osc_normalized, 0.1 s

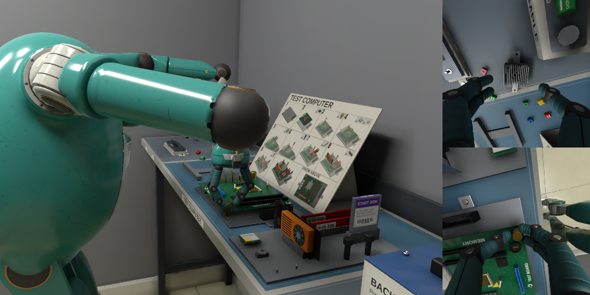R 362 -191 894, -1 0 -100, -99 16 1, 14, tips 0 -17 144, 12 11 146, -12 17 146. L 554 397 938, -1 1 -100, 94 -33 -1, 75, tips 0 47 145, 12 -46 146, -12 -46 147. Base. Camera 45 -966 1223, 35 91 -23, 94 -35 2

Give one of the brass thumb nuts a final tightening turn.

[0.000, 0.000, 0.000, -0.001, 0.000, 0.084, 0.80, 0.000, 0.000, 0.000, 0.000, 0.000, 0.000, 0.000, 0.000, 0.000, 0.000, 0.000, 0.000, 0.000, 0.000, 0.000, -0.20, 0.000, 0.000, 0.000, 0.000, 0.000, 0.000, 0.000, 0.000, 0.000, 0.000, 0.000, 0.000]
